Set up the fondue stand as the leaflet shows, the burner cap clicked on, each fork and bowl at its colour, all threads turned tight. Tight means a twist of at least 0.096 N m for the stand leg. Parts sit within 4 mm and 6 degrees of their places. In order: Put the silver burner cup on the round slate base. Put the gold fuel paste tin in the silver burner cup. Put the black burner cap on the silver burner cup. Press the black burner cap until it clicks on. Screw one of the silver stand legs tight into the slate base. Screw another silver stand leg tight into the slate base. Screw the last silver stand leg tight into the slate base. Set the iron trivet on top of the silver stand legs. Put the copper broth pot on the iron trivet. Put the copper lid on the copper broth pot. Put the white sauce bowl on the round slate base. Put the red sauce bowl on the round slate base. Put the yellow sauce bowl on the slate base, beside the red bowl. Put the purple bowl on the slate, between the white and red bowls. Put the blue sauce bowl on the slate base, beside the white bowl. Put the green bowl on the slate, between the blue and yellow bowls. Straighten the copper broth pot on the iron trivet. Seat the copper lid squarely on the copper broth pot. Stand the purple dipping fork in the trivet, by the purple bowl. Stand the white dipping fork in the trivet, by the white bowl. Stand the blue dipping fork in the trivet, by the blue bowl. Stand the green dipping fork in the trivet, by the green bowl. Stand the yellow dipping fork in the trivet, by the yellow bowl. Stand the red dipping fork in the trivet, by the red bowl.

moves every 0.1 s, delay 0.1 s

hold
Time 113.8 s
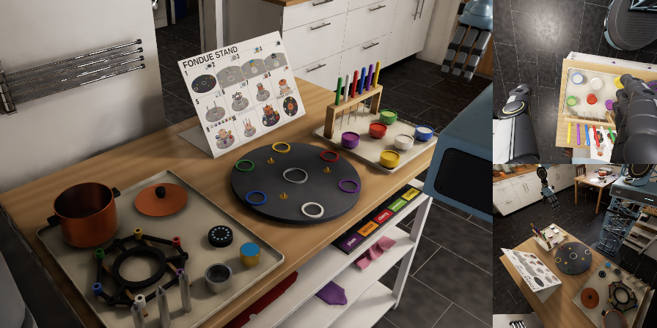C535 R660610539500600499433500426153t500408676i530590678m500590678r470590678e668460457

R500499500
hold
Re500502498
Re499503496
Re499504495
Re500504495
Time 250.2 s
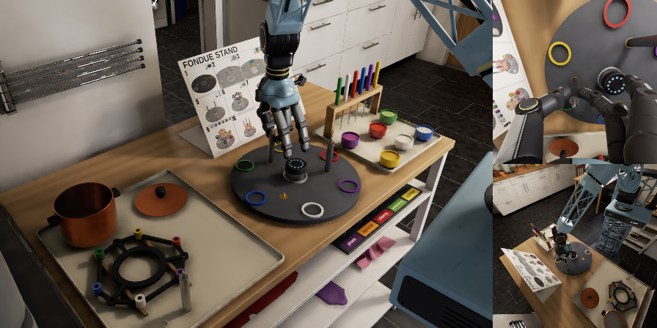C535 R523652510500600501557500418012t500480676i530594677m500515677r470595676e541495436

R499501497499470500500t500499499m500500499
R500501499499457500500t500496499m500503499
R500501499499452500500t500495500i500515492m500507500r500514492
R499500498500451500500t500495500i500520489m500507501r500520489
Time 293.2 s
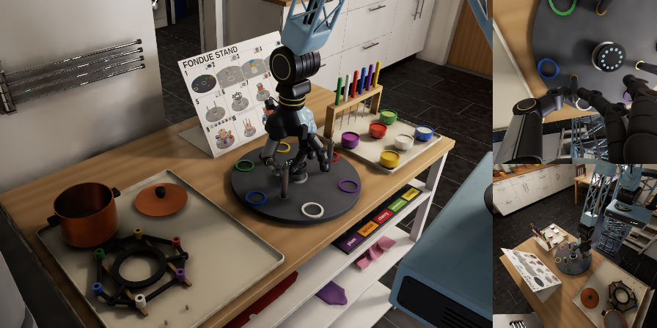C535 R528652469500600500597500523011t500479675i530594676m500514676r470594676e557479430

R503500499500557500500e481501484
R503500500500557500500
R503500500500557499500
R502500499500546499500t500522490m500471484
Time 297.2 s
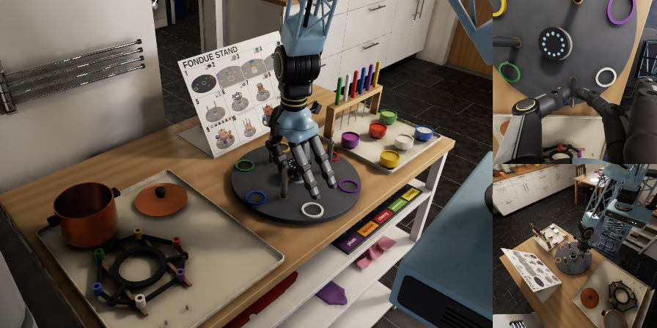C535 R529653469500600500566500425008t500480674i530611668m500511677r470611668e546480421

Rt500517493i500496502m500471484r500498502
Rt500506498i500500501m500489496r500501500
Rt500499500i500502499m500499500r500502499
Rm500501500
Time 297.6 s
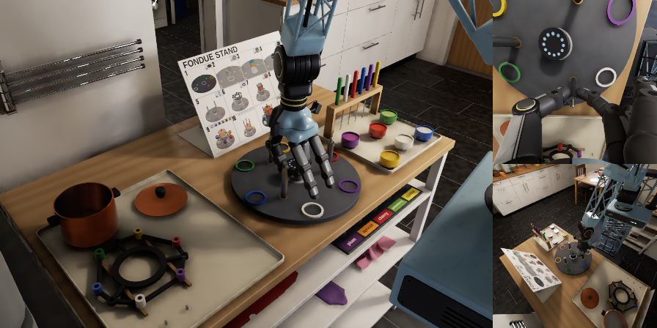C535 R529652469500600500566500425010t500479674i530609669m500512678r470611668e546480421

R498500499500498500500t500499499
Rt500499500m500500499
R499498499500497500500t500497500m500501499r500503498
R500490500500492500500t500492500i500504497m500508499r500505496
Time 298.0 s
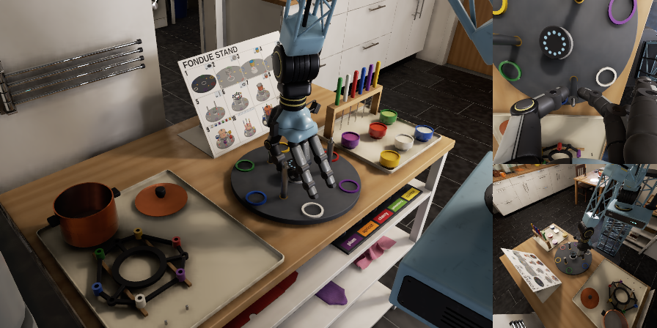C535 R529652469500600500568500426015t500477674i530611668m500515678r470608670e546480420

R500482500500486500500t500485501i500507495m500516500
R500474500500481500500t500485501i500510492m500519500r500511491
R499471499500478500500t500486501i500506495m500516501r500511492
R493475496500475500500t500487501i500505496m500513501e519485490
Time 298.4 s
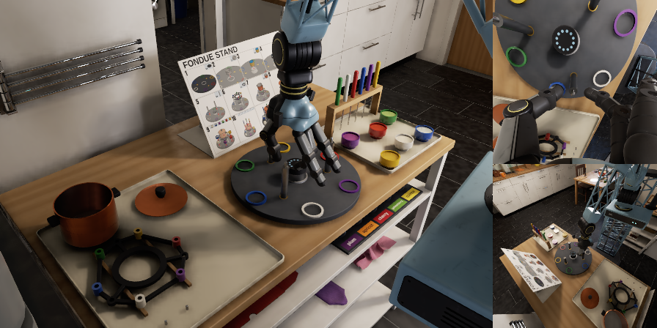C535 R528642469500600500585500447047t500463675i530619662m500532677r470613667e552473416

R486482491500470500500t500487501i500505496m500511501e514490493
R479489486500460499500t500487500m500511500r500505496e509493496
R474494481500451499500t500487500i500504496m500512500r500505496e506496499
R472497479500446500500t500487500m500512500r500505496
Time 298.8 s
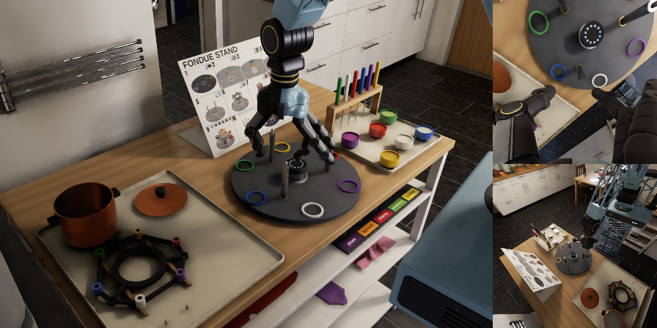C535 R520636463501600501600499504074t500449676i530623659m500545678r470620661e557470413

R471498479499444500500t500487500m500512500r500505496
R471500479499444500500t500487500m500512500
R470501479500444500500t500487500m500512500
R471502479500445500500t500487500m500512500r500502498
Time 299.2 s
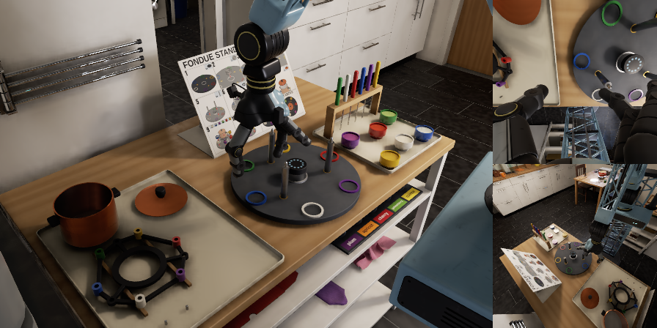C535 R507636454501600501562499579102t500434676i530624657m500560678r470623659e557471415

R472503478500445500500t500487500m500512500
R471504478499444501500t500492500e499508516
R471504479499444501500t500497500e500509518
R472504479500445501500e497511518
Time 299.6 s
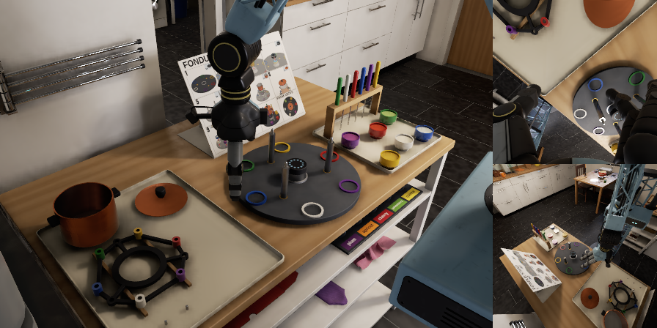C535 R495638445500600501481499598124t500424676i530624657m500571679r470623659e556474421

R471505479500445501500t500501500
R471506479500444501500t500502500
R472507479500444500500
R472506479500445501500
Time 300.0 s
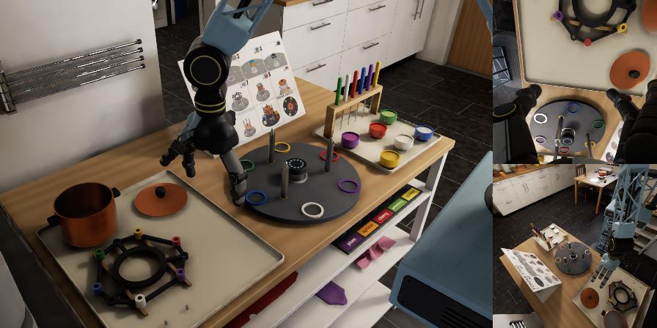C535 R482640436499600501413499549123t500426676i530624657m500571678r470623659e553480428

R472507479500445501500e493522524
R472507480500445501500
R473508481499446501500
R474508481499449501500
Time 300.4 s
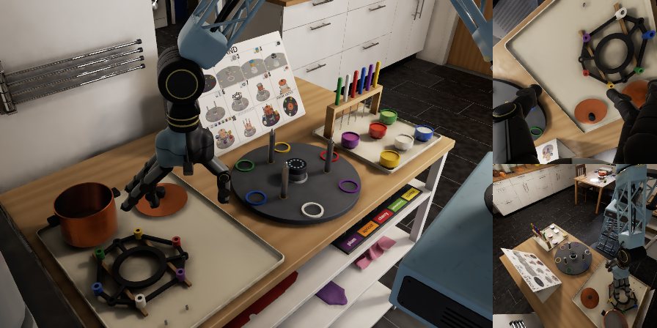C535 R469643427499600499405498467122t500426676i530624657m500571678r470623659e549491439

R474508481500451501500
R475509482500452501500e485530518
R476510482500453501500e485532518
R477511483500454501500e484532515
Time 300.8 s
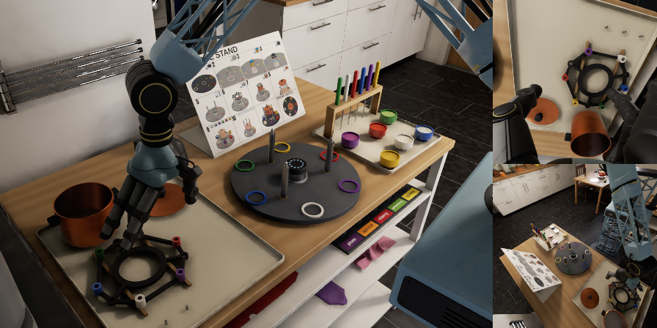C535 R458647419499600498453498412122t500426676i530624657m500571678r470623659e542504447

R477512483500455501500e483533512
R477514483500455501500e481534509
R480517485500460501500e481532506
R483519487500467500500e482530504
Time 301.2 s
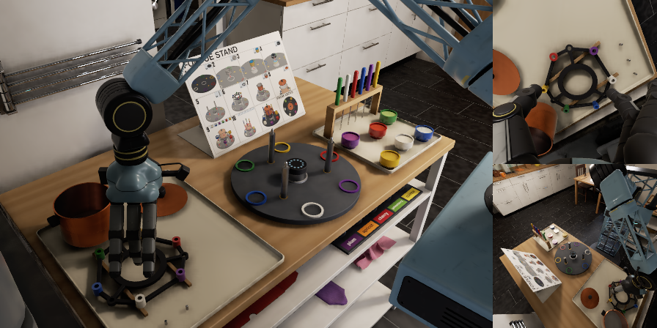C535 R448653412501600497518497402122t500426676i530624657m500571678r470623659e535518451

R490520492500480501500
R496520497500493501500
R500514500
R501508500
